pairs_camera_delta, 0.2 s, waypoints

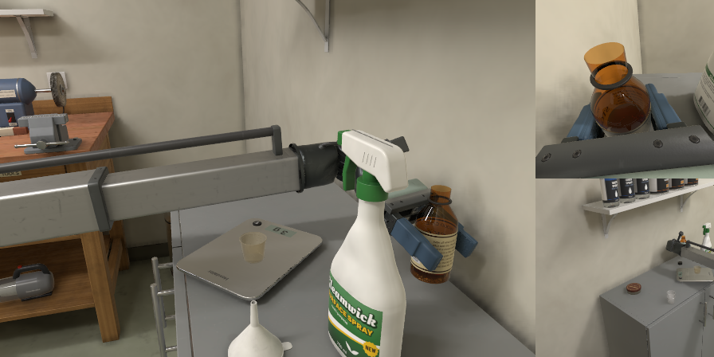R 243 97 538, 45 60 -67, -88 18 -43, 58. Camera 373, -2 -94 -34

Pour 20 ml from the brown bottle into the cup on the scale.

position x=-10 y=-4 z=+3 rotation rx=+1.4 ry=-0.8 rz=+0.5 grip=-5
